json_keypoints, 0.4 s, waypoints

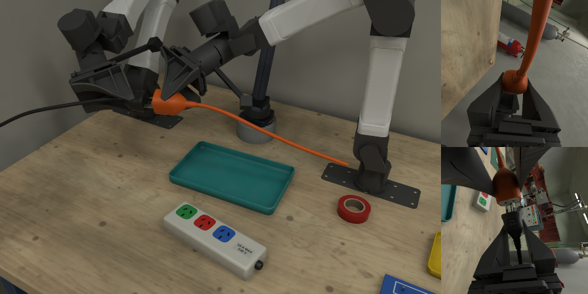R 298 -126 199, 58 78 -25, 33 6 94, 31. L 275 -58 202, 90 -35 -26, 31 10 94, 41. Camera 803 344 566, -72 -40 -57, -49 87 0
{"right": {"points": [229.1, -219.1, 229.4, 289.8, -127.3, 175.3, 306.7, -124.4, 223.0]}, "left": {"points": [167.6, -16.0, 233.2, 285.0, -55.2, 230.7, 265.8, -61.3, 172.9]}}

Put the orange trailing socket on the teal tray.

{"right": {"points": [228.6, -220.3, 229.7, 290.0, -127.2, 181.1, 303.4, -124.8, 219.4]}, "left": {"points": [167.6, -16.0, 233.2, 283.5, -55.7, 226.0, 267.4, -60.8, 177.6]}}
